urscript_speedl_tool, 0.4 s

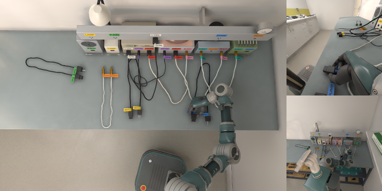R 298 1268 59, -12 77 -63, -99 -2 16, 13, tips 15 26 124, 15 65 126, 6 44 74, -10 40 66, -21 39 60. Base. Camera 2125, 0 99 13, 100 0 0

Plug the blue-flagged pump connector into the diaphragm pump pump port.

speedl(in_tool([0.002, -0.001, -0.003, 0.00, 0.00, 0.00]), a=5)
rq_move(255)
set_thumb([0.012, 0.084, -0.035])
set_index([0.017, -0.086, -0.040])
set_middle([0.000, 0.000, -0.010])
set_ring([0.000, 0.000, -0.011])
set_little([0.003, 0.000, -0.008])
set_base([0.000, 0.000, 0.000])
